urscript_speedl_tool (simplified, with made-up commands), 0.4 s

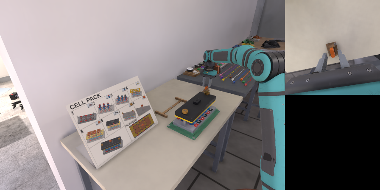R 469 553 1178, -1 100 0, -72 0 69, 34. Base. Camera 605, -2 46 89, 100 5 0

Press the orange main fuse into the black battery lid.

speedl(in_tool([-0.001, 0.000, 0.025, 0.00, 0.00, 0.01]), a=5)
rq_move(176)
set_base([0.000, 0.000, 0.000])
